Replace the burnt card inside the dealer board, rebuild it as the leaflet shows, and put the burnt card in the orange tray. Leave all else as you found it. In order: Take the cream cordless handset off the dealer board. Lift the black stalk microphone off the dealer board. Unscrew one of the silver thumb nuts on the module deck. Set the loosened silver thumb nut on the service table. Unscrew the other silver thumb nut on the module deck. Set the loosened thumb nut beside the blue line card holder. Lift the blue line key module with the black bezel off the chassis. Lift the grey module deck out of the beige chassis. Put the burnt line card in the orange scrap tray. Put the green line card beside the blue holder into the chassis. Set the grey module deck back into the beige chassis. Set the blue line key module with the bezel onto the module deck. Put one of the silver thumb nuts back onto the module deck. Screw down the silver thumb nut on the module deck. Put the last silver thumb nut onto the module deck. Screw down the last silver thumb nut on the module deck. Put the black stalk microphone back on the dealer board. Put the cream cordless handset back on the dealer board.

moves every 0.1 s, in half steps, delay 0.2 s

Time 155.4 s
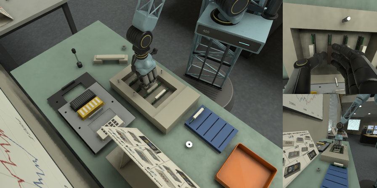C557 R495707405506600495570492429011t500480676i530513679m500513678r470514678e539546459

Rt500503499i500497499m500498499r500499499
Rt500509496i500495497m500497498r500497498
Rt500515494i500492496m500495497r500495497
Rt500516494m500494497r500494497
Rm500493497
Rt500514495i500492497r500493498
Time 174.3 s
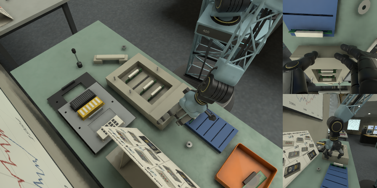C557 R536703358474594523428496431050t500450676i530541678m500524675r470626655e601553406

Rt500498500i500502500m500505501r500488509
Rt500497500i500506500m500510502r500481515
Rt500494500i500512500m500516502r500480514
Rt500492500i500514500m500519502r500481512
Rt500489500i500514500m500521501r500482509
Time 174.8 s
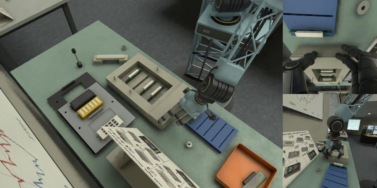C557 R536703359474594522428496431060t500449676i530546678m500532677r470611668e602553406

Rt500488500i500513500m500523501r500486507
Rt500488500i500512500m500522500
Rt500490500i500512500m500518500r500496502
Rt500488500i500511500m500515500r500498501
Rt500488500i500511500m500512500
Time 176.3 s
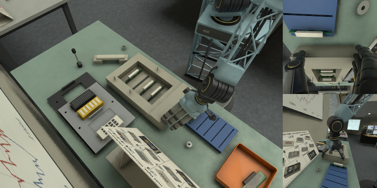C557 R536703359474594522428496431152t500409677i530588678m500588678r470590678e602553406

R506468501499488496500t500510500i500490500m500490500r500490500
R514464500499470492500t500510499i500490499m500490499r500490499
R526472502498440486500t500508500i500490500m500490500r500490500
R534480503497420481500t500507500i500489500m500489500r500490500
R538488504497414479500t500506500i500489500m500489500r500489500
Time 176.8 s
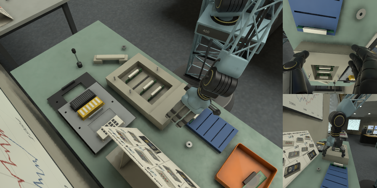C557 R539696359475595516444499417126t500423676i530572678m500572678r470574678e600546414

R534494501497418479500t500507500i500488500m500489500r500489500
R535498499497422479500t500508500i500489500m500489500r500489500
R531500499497426479500t500508499i500489500m500489500r500489500
R530500501497428479500t500509499i500488500m500488500r500488500
R529504499497428479500t500509500i500488500m500488500r500488500
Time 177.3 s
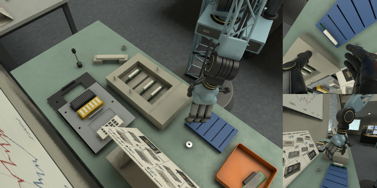C557 R549694359486599499513501401100t500432676i530555678m500556678r470558678e588539428

R528508500497430479500t500510500i500488500m500488500r500488500
R528512500497432481500t500511500i500488500m500488500r500489500
R522516500498448486500t500511500i500488500m500488500r500488500
R514518500500470490500t500510500i500488500m500488500r500488500
R506514499499488494500t500510500i500489500m500488500r500488500
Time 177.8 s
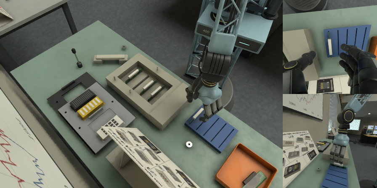C557 R556696358502600494566494425069t500446676i530538678m500538678r470541678e574539434

Rt500511500i500495500m500494500r500489500
Rt500512500i500496500m500495500r500495500
Rt500512500r500496500
Rt500512500
Rt500503499i500498499m500498499r500497499
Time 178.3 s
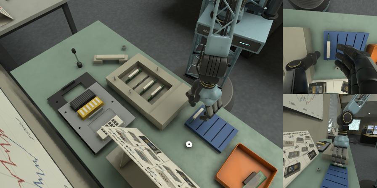C557 R557698358505600494569492428043t500461676i530528678m500527678r470528678e571540433

Rt500513496i500492498m500493498r500492498
Rt500503500i500499500m500501500r500500499
Rt500504501i500501501m500502501r500502501
Rt500504500i500499500m500499500r500499500
Rt500501501i500502501m500501501r500502501
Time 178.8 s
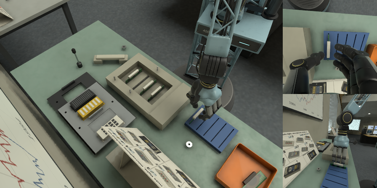C557 R557698358505600494569492428031t500471675i530524678m500525678r470525677e571540433

Ri500502500m500501500
hold
Rt500499500
hold
hold
hold
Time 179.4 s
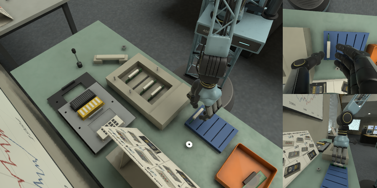C557 R557698358505600494569492428032t500471676i530527678m500526678r470526678e571540433

R498502502
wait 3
R500508500
R500518502
R500534502500498500500
R500540502
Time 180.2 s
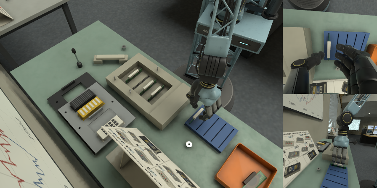C557 R557699358506600494569492428032t500471676i530527678m500526678r470526678e571541432

R500538502
R500528502
hold
R500504500
hold
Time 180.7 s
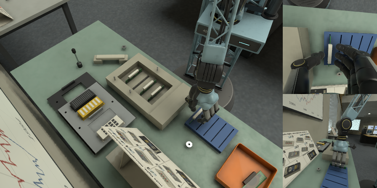C557 R557708359506600494570492429032t500471676i530527678m500526678r470526678e568545428

hold
Rt500503500i500497500m500496500r500496500
Rt500505500i500495500m500495500r500495500
Rm500495500r500495500
Rt500505500i500495500m500495500r500495500
Rt500505500i500495500m500495500r500495500
Rt500505500i500495500m500495500r500495500
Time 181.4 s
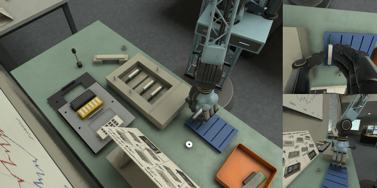C557 R556708359506600494570492429023t500475676i530522678m500522678r470522678e568545428

Rt500505500i500495500m500495500r500495500
Rt500505500i500495500m500495500r500495500
Rt500505500i500495500m500495500r500495500
Rt500502500i500495500m500495500r500494500
Ri500499500m500499500r500499500
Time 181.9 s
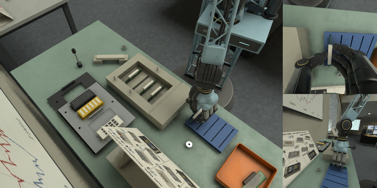C557 R556708359505600494570492429010t500482676i530515678m500515678r470515678e568545428

Rt500506497i500498498m500497498r500497498
Rt500512495i500496498m500495497r500495497
Rt500516493i500493497m500492496r500492496
Rt500514494m500493497
hold
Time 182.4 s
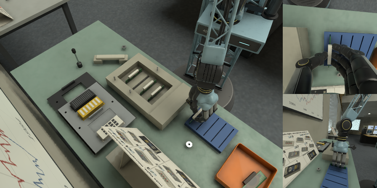C557 R556708359506600494570492429007t500483676i530514678m500514678r470514678e568545427

hold
R500488500
R500476500
R495452503
R491436509
R472424522
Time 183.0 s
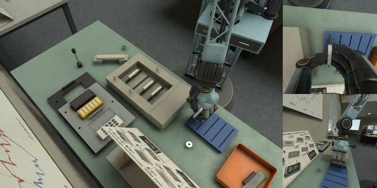C557 R556703359506600494570492429007t500483675i530514678m500513678r470513678e569543431

R452426537500500500500
R426444555500500502500e506472562
R408466568498500502500e497480554
R399486577498500502500e482488548
R392494580497500504500
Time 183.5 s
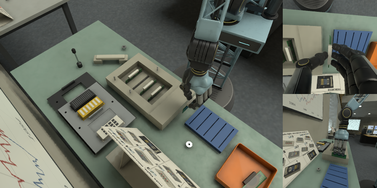C557 R543688369504600493570492429007t500483675i530514678m500513678r470513678e572535446

R394500582
R394500580497500504500
R394502582497498504500
R392500582
R396502579499500504500
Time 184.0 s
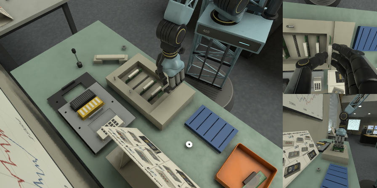C557 R516688390502599490571491430007t500483675i530514678m500513678r470513678e564534457

R403502574497500504500
R417506564497500504500
R433506552
R456508533
R474508520500500502500
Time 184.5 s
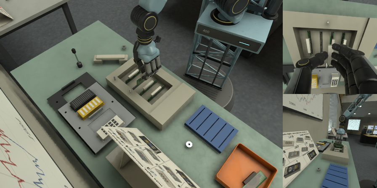C557 R493688407501599488571491430007t500483675i530514678m500513678r470513678e555536464

R488506510
hold
R500500500502500502500
hold
hold
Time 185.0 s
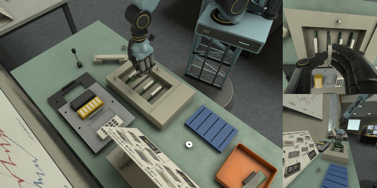C557 R490690410500599488571492430007t500483675i530514678m500513678r470513678e553537465

hold
hold
R500510500502500498500
R500520500504498499500
R500534500504498499500
R500538500
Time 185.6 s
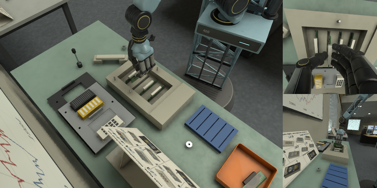C557 R490691410500599489571493430007t500483675i530514678m500513678r470513678e552537465

R502540500
R500534500
R502526500
R500518500
R500512500
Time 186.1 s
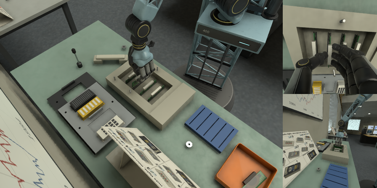C557 R490700410500600491572493431007t500483675i530514678m500513678r470513678e546541461

R500508500
R500504502
R498502502
hold
R498502502
